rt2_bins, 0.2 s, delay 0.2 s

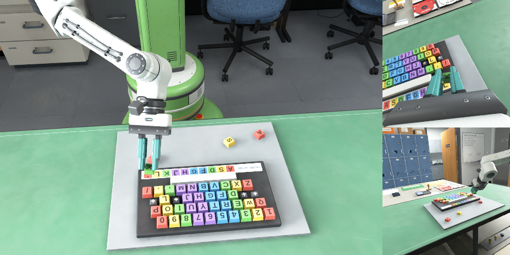R 786 -197 87, 66 -23 -71, -34 -94 -1, 21. Base. Camera 1290 -223 722, -67 18 -72, 26 97 0

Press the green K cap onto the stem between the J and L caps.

0 143 137 127 121 122 60 213 128 128 128
